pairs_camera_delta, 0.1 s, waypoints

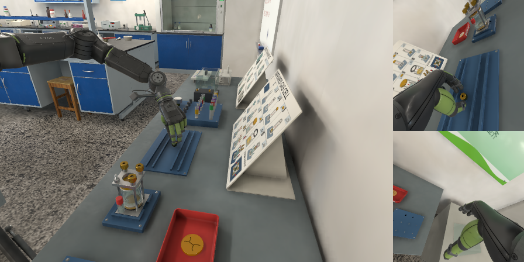R -298 15 56, -2 88 48, 90 22 -38, 96, tips 15 -12 123, 21 106 124, 4 106 125, -13 107 122, -28 104 102. L -85 28 845, 12 89 45, -48 -34 81, 26, tips 15 -26 124, 24 -67 126, 7 -67 126, -10 -40 66, -22 -39 59. Base. Camera 467, 1 -88 -48

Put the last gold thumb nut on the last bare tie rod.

R: position x=+0 y=+0 z=+1 rotation rx=+0.0 ry=+0.0 rz=+0.0 | L: position x=-1 y=+6 z=+4 rotation rx=+0.1 ry=+0.0 rz=+0.0 grip=-1 thumb thumb_x=+0 thumb_y=+0 thumb_z=+0 index index_x=+0 index_y=+0 index_z=+0 middle middle_x=+0 middle_y=+0 middle_z=+0 ring ring_x=+0 ring_y=+0 ring_z=-1 little little_x=+0 little_y=+0 little_z=+0 | base forward=+0 left=+0 turn_left=+0.0
